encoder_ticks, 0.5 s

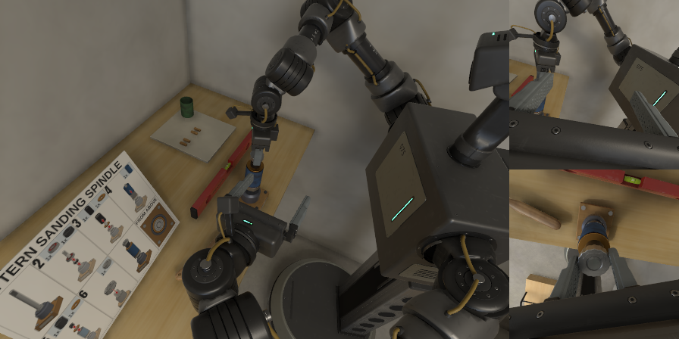R joints 126 12 -114 106 -65 30 -5, 484 -97 234, 0 0 -100, 14 -99 0, 41. L joints 66 45 -30 108 -59 55 -96, 432 149 400, -37 -93 -7, -92 36 14, 110. Torso joints 783. Camera 473 478 829, 1 -66 -75, -98 -15 11
3487,2188,753,3253,1304,2393,1988,41,2797,2559,1704,3272,1381,2675,957,110,783

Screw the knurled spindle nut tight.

3463,2197,794,3251,1259,2378,2711,25,2797,2560,1705,3272,1382,2676,957,110,783
